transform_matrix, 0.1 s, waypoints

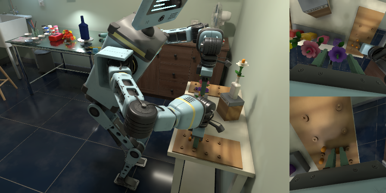R 463 -294 806, -1 -1 -100, -5 -100 1, 13. L 452 -122 1003, 0 0 -100, -1 -100 0, 65. Base. Camera 429 -973 1479, -25 80 -55, 95 31 1
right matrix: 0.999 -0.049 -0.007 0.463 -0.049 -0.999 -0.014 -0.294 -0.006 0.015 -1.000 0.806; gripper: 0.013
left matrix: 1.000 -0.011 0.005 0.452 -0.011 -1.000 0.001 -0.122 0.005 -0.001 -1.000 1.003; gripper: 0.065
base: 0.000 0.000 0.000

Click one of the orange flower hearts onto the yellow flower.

right matrix: 0.999 -0.036 -0.004 0.463 -0.036 -0.999 -0.014 -0.294 -0.003 0.014 -1.000 0.821; gripper: 0.000
left matrix: 1.000 -0.002 0.007 0.452 -0.002 -1.000 -0.004 -0.122 0.007 0.004 -1.000 1.018; gripper: 0.047
base: -0.001 0.000 0.000
